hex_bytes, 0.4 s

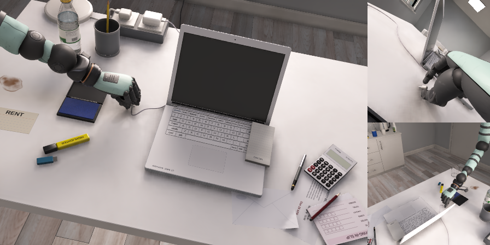R -55 877 843, 38 92 -6, 92 -38 -2, 4, tips 14 33 124, 22 59 125, 5 44 72, -11 40 63, -27 38 57. Base. Camera 1628, 8 74 67, 99 -11 0

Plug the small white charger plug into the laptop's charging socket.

7FF7FD80A8057D5869F4880080080080180E8008007FF82780180082780080080D800800800
